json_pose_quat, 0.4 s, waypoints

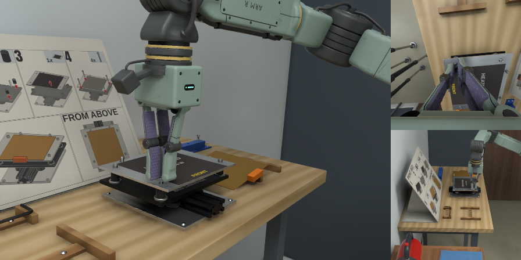R 364 542 86, 0 1 -100, 84 54 0, 7. Base. Camera -159 628 259, 95 -24 -21, -23 -97 5
{"arm": {"position": [0.364, 0.542, 0.086], "rotation": [0.001, -0.477, -0.879, -0.003], "gripper": 0.007}, "base": [0.000, 0.000, 0.000]}

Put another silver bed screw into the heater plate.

{"arm": {"position": [0.360, 0.541, 0.085], "rotation": [-0.001, -0.834, -0.552, 0.000], "gripper": 0.005}}
